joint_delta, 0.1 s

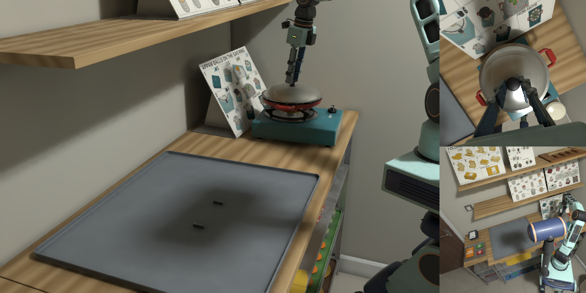R joints 32 36 43 77 -23 67 -5, 626 -42 217, 16 4 -99, 26 -97 0, 34. Torso joints 353. Base. Camera -445 1084 595, 74 -55 -39, -60 -80 -2

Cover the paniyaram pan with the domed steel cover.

R503497499512501486505488
